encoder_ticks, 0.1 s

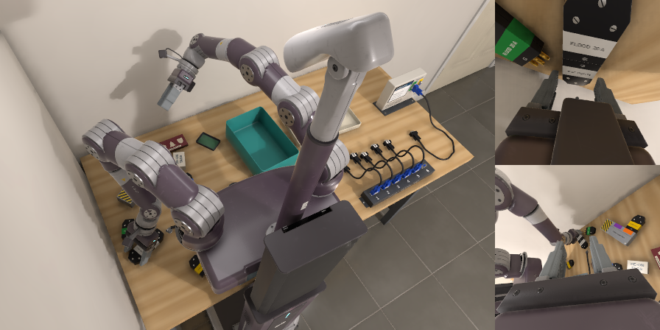R joints -16 51 15 52 -121 -85 -75, 492 132 1156, -40 77 -49, 79 2 -61, 42. L joints 29 61 28 121 48 -42 -133, 186 383 829, -21 44 -87, -90 -43 0, 65. Torso joints 809. Base. Camera -315 307 2044, 46 -30 -84, -45 -89 7
1868,2629,2222,2636,669,1077,1193,42,2375,2743,2364,3419,2589,1572,539,65,809,0,0,2048

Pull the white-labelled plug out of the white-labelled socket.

1868,2629,2222,2635,669,1077,1193,42,2373,2758,2366,3404,2589,1572,541,65,809,0,0,2048
